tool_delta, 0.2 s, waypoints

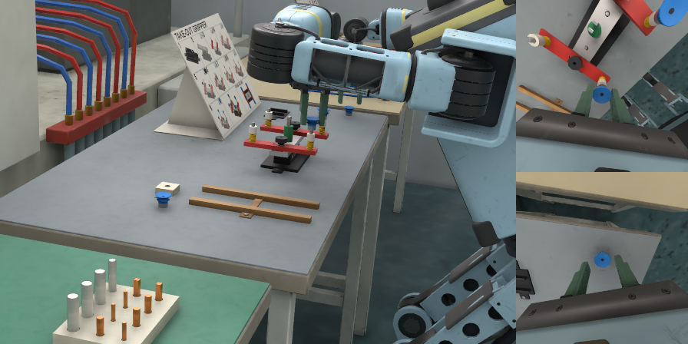R 305 533 2261, 0 100 0, 100 0 8, 46. L 150 450 1694, -1 100 -1, 99 1 15, 30. Base. Camera 581, 2 32 95, 100 -6 0

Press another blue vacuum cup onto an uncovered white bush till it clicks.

L502499505500500500488 B500500500
